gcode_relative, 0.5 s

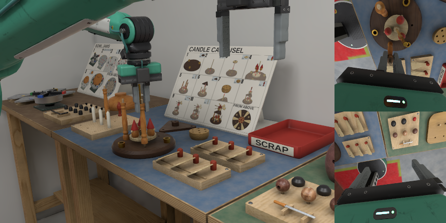R 499 -456 303, 0 0 -100, 0 -100 0, 110. L 519 -68 137, 0 1 -100, 94 -35 -1, 15. Base. Camera -12 -865 362, 59 77 -24, 78 -62 -6

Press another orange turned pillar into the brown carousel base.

T2 G91 G1 X0.1 Y0.3 Z-12.5 A0.0 B0.0 C0.0 S0.0
